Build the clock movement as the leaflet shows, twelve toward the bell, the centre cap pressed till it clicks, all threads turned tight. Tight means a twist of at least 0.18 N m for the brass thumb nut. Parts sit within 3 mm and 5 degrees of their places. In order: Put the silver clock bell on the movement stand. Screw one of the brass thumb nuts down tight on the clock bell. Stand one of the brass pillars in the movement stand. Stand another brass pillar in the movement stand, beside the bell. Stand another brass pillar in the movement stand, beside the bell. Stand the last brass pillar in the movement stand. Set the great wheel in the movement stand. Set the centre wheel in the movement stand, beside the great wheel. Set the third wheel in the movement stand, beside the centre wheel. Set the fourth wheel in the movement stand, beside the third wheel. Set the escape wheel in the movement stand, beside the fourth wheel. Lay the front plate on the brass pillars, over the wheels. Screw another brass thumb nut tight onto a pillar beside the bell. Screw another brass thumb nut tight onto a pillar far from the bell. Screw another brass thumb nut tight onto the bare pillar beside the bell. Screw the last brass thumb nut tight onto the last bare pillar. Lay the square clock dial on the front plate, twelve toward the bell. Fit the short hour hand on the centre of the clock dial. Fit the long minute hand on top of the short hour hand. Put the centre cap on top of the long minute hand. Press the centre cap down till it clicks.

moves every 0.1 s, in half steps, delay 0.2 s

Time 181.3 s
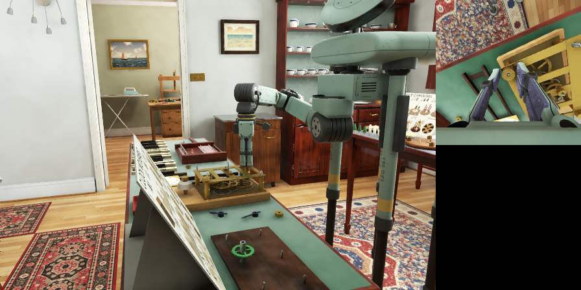C513 R521576532500600500501500400028e572528605

hold
hold
R501500502500506500500
R501500502500546500500
R501500502500592500500
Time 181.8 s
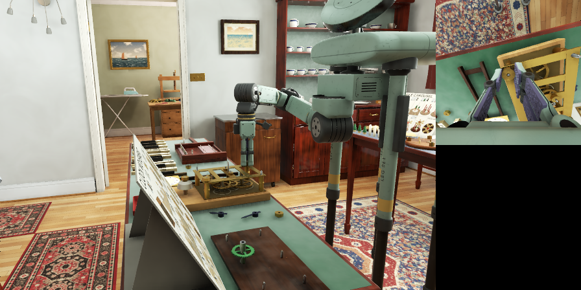C513 R521576532500600499503499400024e572528605

R498500501502618499500
R498500501502626499500e522432487
R498500501500628500500
R500498500501624502500e514466492
R500498500501624502500e504488495
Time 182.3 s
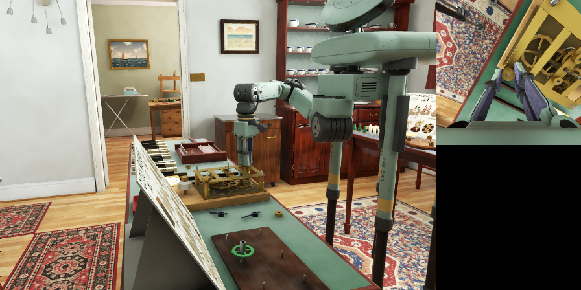C513 R521576532500600499418500442023e578515603

R497498499500624500500e501494497
R497498499500628500500e499496498
R497498499500628500500e499496498
R497498499500626500500e496502500
R496498500500626500500e498500501
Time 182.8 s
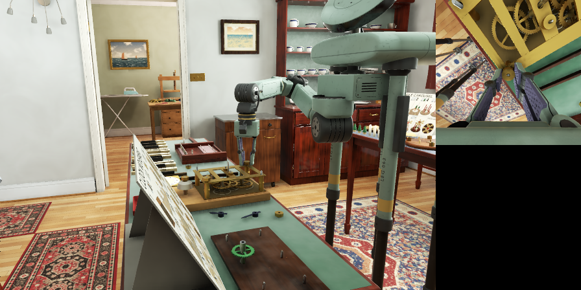C513 R521576532500600500412500548023e578513602

R496498500500624500500e499496498
R496498500500624500500e496504500
R496498500501626502500e497500499
R494498501501628502500e496498498
R494498501501628502500e497506502
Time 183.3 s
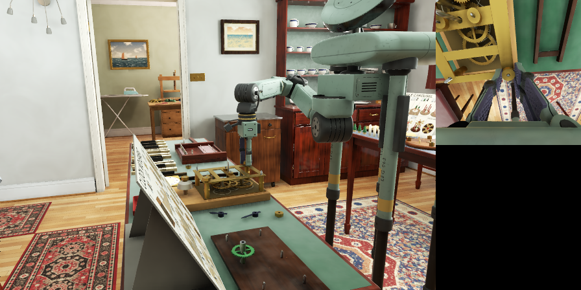C513 R521576532501600500504500600023e578513602

R495498503501624502500e503498501
R495498503501626502500e502496499
R495498503501624502500e501496497
R495498503501624502500e501494497
R496498505502618499500
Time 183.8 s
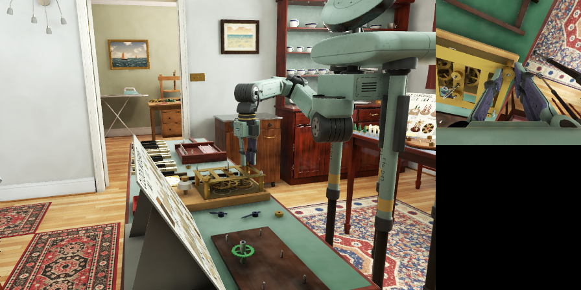C513 R521576532500600500592500538023e578513602

R498498504502580499500
R498498504503534501500
hold
hold
R498498504501498502510
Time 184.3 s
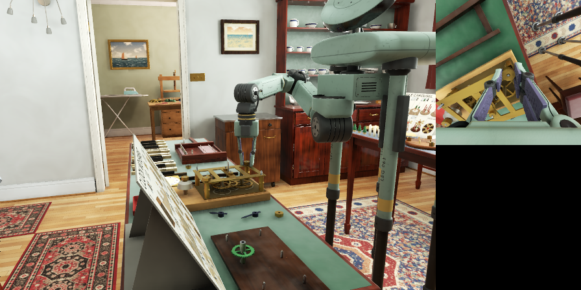C513 R521576532500600500598499481023e579508601

hold
hold
hold
R500500500500494500500
R500500500500454500500
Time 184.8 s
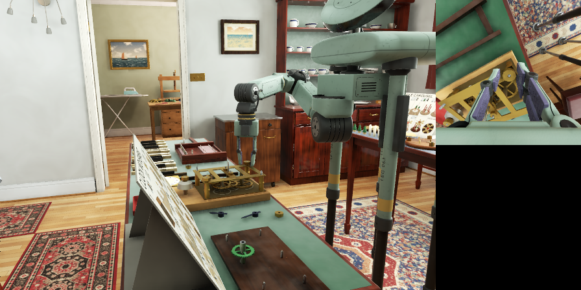C513 R521576532500600500598500482033e580508601

R500500500500408500500e483552518
R500500500500382500500
R500500500502376499500
R500500500502374499500
R500500500500374500500e475562508
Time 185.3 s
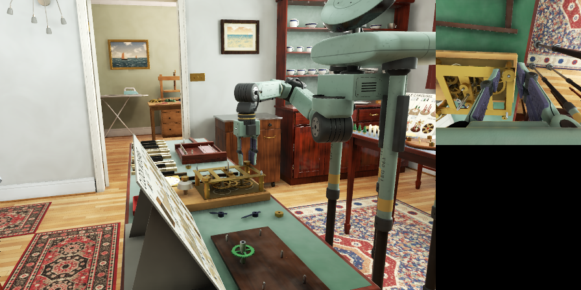C513 R521576532500600500584500555033e576519604

R500500500500376500500e481550507
R500500500500378500500e492520502
R500500500500376500500e499498498
R500500500500376500500e500500500
R500500500500374500500e500500500
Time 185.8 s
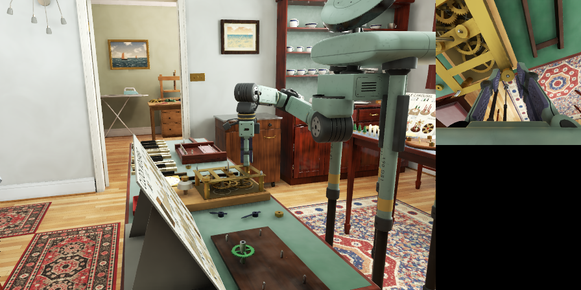C513 R521576532500600500488500599033e572528605

R500500500500374500500e498506501
R500500500500374500500e502494499
R500500500500374500500e498504501
R500500500500374500500e500498500
R500500500500374500500e501502502
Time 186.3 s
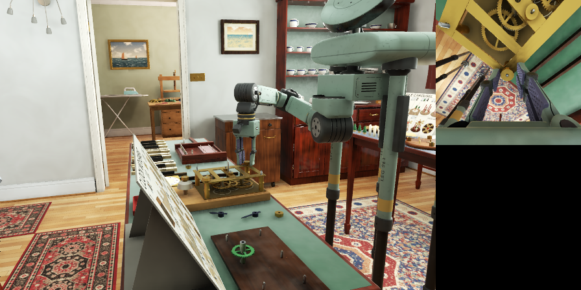C513 R521576532500600500405500532033e572529605

R500500500500376500500e503496501
R500500500500374500500e499508503
R500500500500376500500e500500500
R500500500500376500500e503496501
R500500500500376500500e500498500
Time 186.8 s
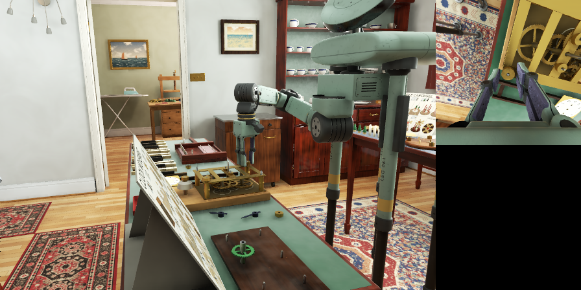C513 R521576532500600500431500428033e572529605

R500500500500382500477e503488498
R500500500500418500500e506484499
R500500500500466500500
hold
hold
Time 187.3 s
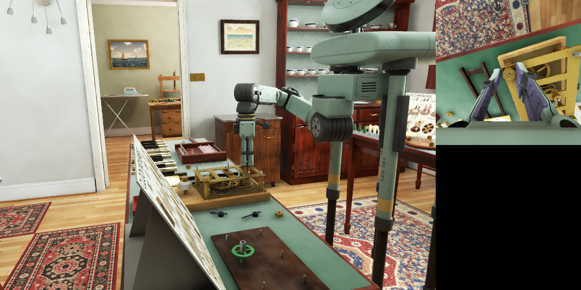C513 R521576532500600500504500400025e573527605

hold
R500500500500506500500
R498500501500546500500
R498500501500592500500e519452493
R498500501500618500500
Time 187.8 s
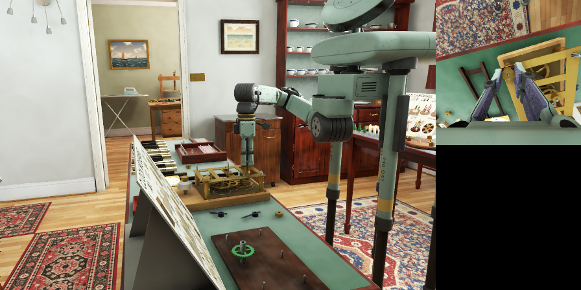C513 R521576532500600500492500400023e573526605

R500500500500626500500
R498500501500626500500e520448486
R498500501500626500500e510470489
R497500499500624500500e500500500
R497500499500626500500e499498498
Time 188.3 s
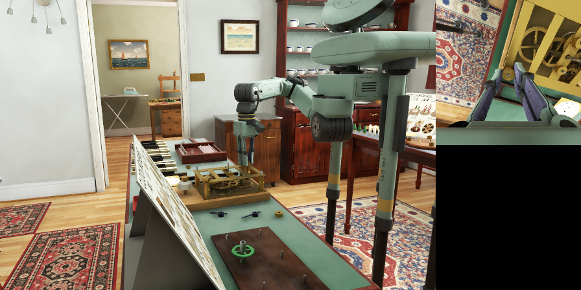C513 R521576532500600499408500461023e579513602

R497500499501626502500e500498500
R497500499501628502500e496500498
R496500500500628500500e500498500
R496500500500624500500e497504502
R496498500501628502500e497500499
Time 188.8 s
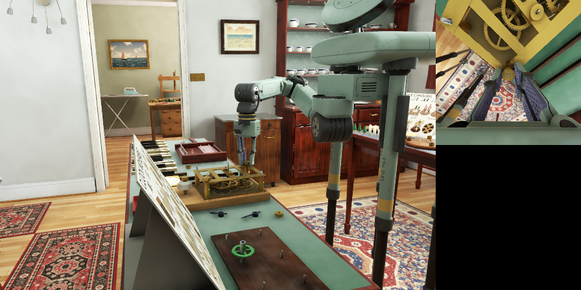C513 R521576532500600500425501566023e578513602

R496498500501626502500e499498498
R497498502501628502500e498506501
R497498502501626502500e500500500
R497498502501628502500e500498500
R497498502500626500500e498504501
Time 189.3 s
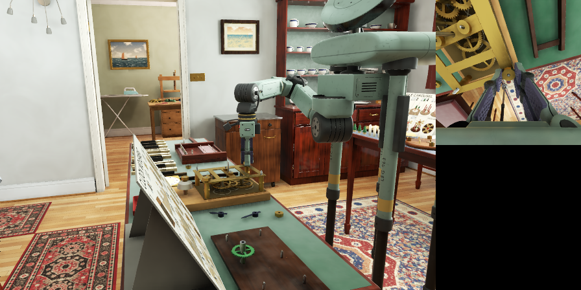C513 R521576532500600500527500596023e578513602

R497498502500626500500e499498498
R498498501500624500500e500500500
R500498500499626503500e510482494
R499498498501624502500e511472491
R497498499500584500500
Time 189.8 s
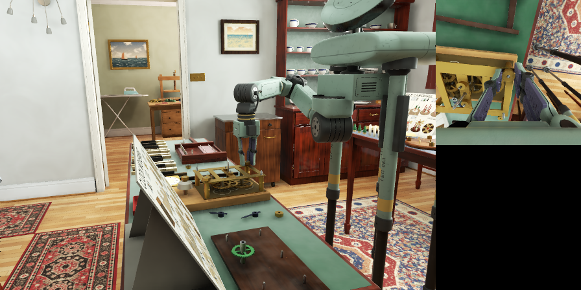C513 R521576533500600500598500519025e578512602

R498496501500536500500e502496499
hold
hold
R498496501498500501510
hold
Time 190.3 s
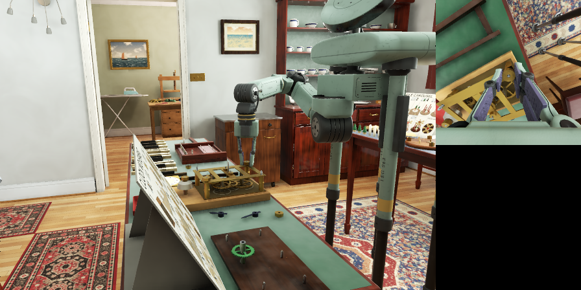C513 R521576532501600500598500482023e579510601

hold
hold
R500498500
R500482500
R496460505500494500500
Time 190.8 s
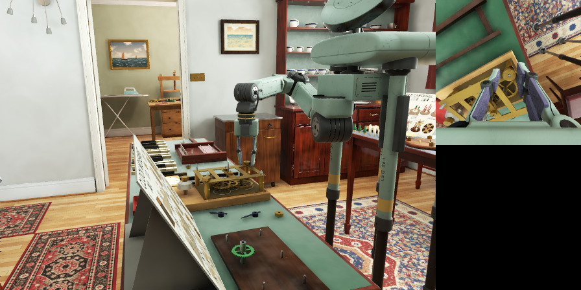C513 R521575532500600500598500481033e579510601

R473446528500468500500
R446444558502438499504
R425460580502414499500
R415480588500402500500
R409494594500396500500
